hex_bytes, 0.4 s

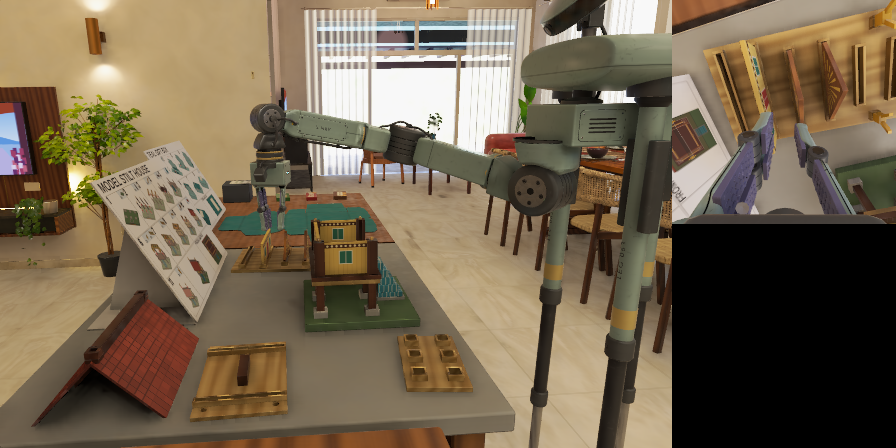R -156 276 1140, 1 100 0, 98 -1 -20, 23. Base. Camera 384, 0 24 97, 100 2 0

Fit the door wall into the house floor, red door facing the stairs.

9046C08B37F67FD5CBCEE800800800
